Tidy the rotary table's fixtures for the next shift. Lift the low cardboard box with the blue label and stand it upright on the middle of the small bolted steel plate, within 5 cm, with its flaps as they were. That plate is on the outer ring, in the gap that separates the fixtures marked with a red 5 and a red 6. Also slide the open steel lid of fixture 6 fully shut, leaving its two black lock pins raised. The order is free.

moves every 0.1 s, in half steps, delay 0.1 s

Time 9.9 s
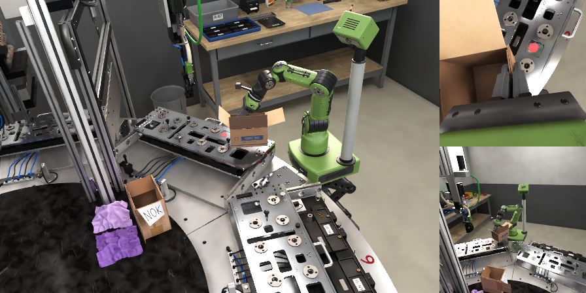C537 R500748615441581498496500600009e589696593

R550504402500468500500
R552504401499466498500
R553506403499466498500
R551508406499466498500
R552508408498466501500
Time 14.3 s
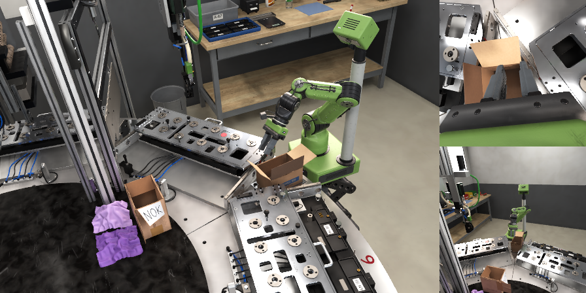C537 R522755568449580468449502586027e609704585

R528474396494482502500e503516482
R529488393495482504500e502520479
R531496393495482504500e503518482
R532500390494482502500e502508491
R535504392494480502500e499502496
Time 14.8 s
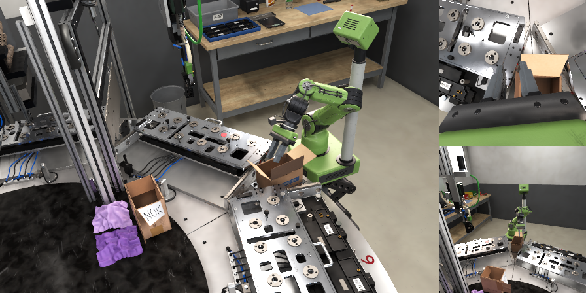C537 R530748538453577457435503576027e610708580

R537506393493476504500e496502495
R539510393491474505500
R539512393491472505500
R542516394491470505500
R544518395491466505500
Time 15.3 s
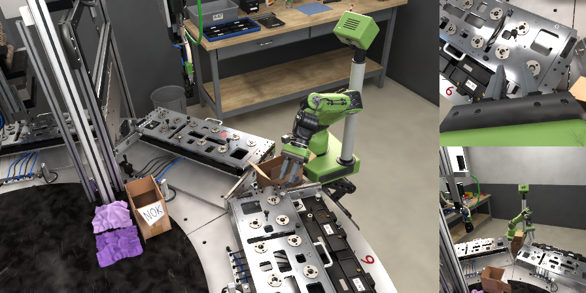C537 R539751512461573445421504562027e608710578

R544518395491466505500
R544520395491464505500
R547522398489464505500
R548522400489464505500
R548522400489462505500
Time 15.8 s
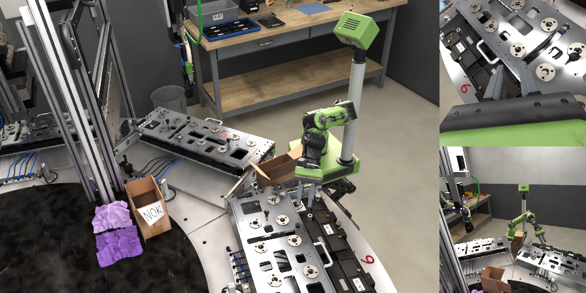C537 R550756483477567430406503534027e601717569

R546524403489462505500
R541522419490466503500
R535522435492472502500
R522512456494480502500
R511502482
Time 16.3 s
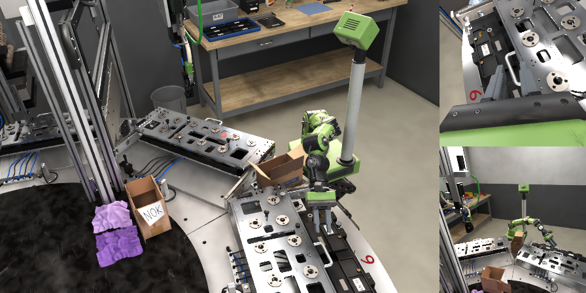C537 R563763458499561421400500502027e578732561

hold
R503496503
hold
hold
hold
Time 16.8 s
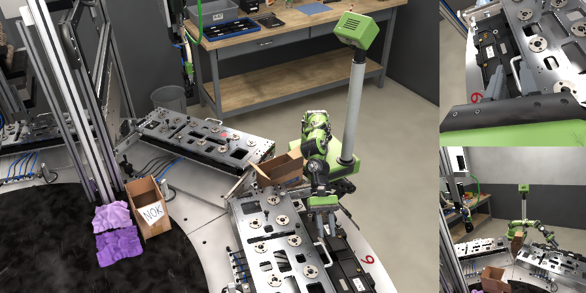C537 R563763456501561420400500499027e576733561

hold
hold
R504498505
hold
hold
hold
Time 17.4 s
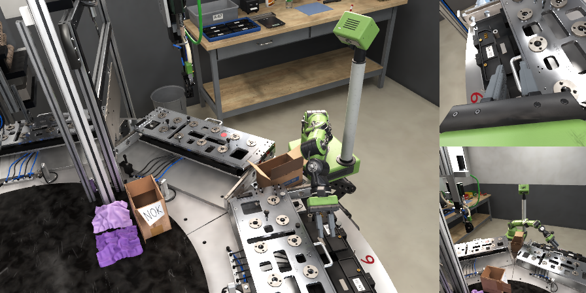C537 R564763456501561420400500499027e576733561

R502522499
R504546493
R507558488
R503556491
R504546493
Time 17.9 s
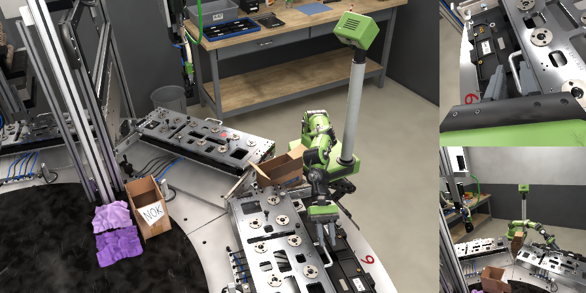C537 R564773454501561420400500499027e580736559

R503534495498500501500
R504518499
hold
R499498504
R499498504500500500473
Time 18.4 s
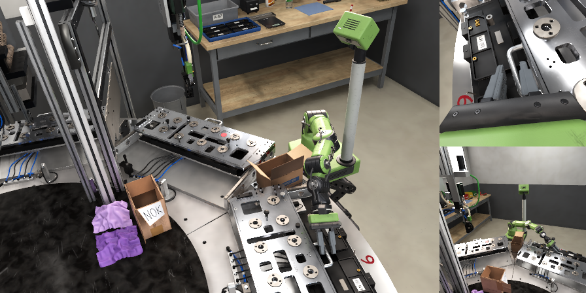C537 R565780452501560420400500499027e583741557

hold
hold
hold
hold
hold
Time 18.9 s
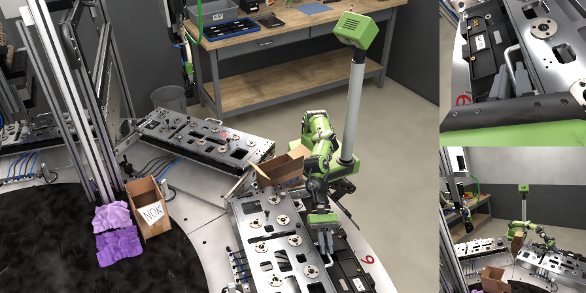C537 R564780452501560420400500498015e582741557

hold
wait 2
Re502494501
hold
Re504486505
hold
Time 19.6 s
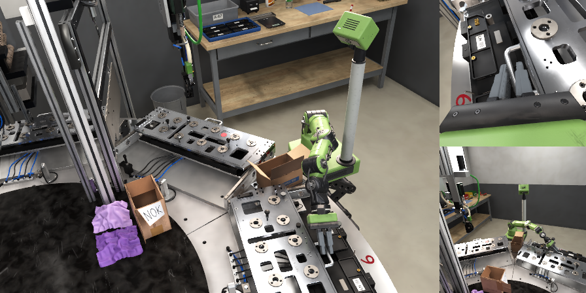C537 R564780452502560420400500498015e582739557

Re502482506
R505496503
R518496505e516480506
R538496510
R569496515
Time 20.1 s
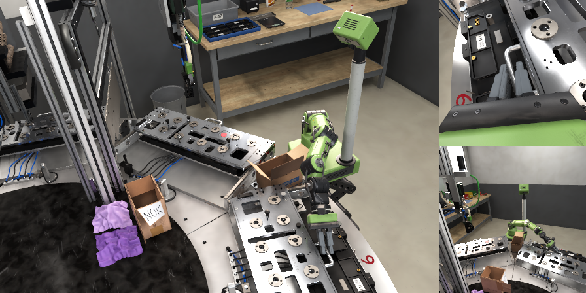C537 R564780453501560420400499498015e582736559

R591496519
R602496520
R602496520
R597496519
R593496518
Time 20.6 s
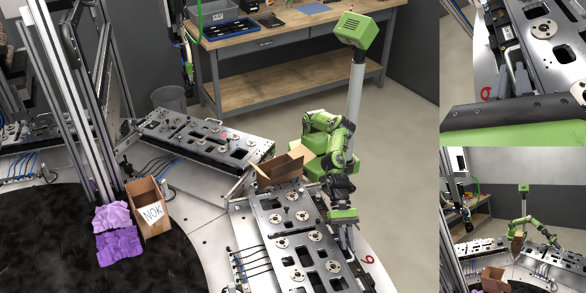C537 R587780457501560420400499498015e604727564

R580496516
R564496512
R545496510
R531496507
R524496505e508496506
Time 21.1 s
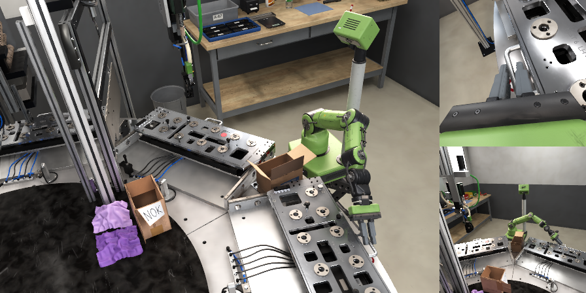C537 R602780460501560420400500498015e613726567

R523496506e506494505
R520496504e507498504
hold
hold
hold
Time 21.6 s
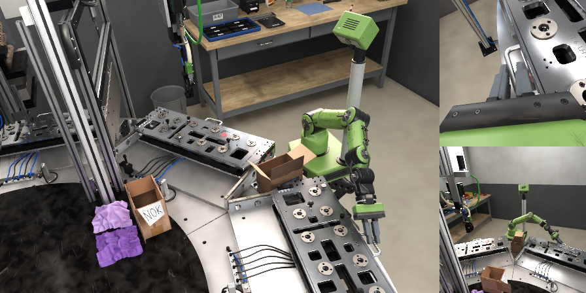C537 R605780460501560420400499498015e613724568

R514496504499502498512
hold
hold
hold
R504488505
R503466510
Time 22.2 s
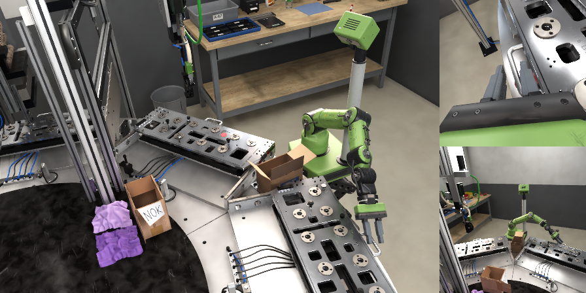C537 R606780460501560420400500499027e614724568

R501440516500500500519
R498424528
R496420537500502500535e487446539
R498420544e481440547
R500424548500500500534e481444547
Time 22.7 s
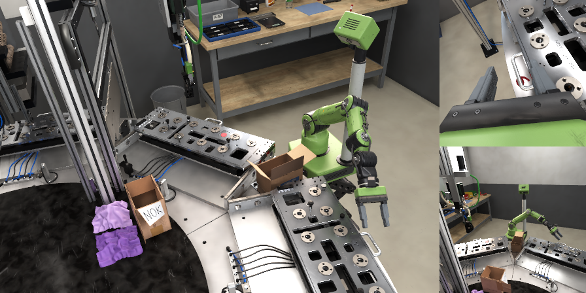C537 R606761468500560420400500500075e611711578

R502438541e485456542
R503456530e488472529
R503476516
hold
hold
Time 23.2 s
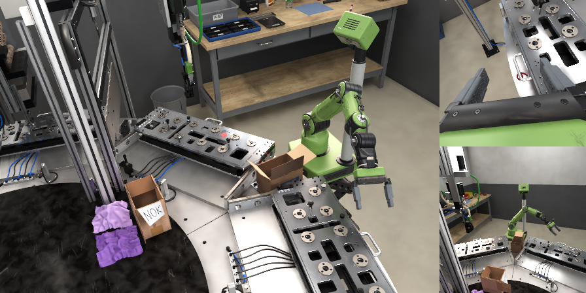C537 R607751474501560420400500499094e609704585

hold
hold
hold
R498496501
hold
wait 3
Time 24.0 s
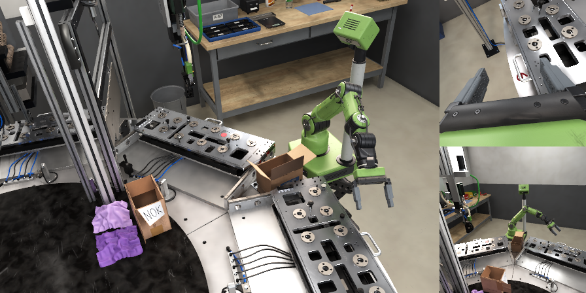C537 R606751474501560420400500499094e609704585

hold
hold
hold
hold
hold
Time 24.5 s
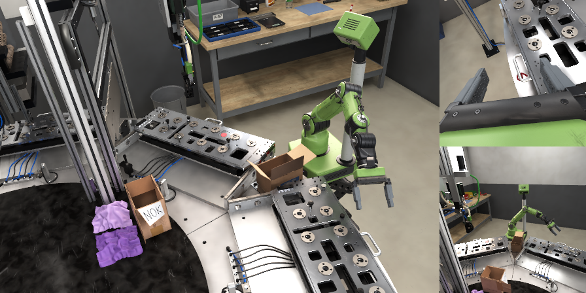C537 R606751474501560420400500499094e609704585

done
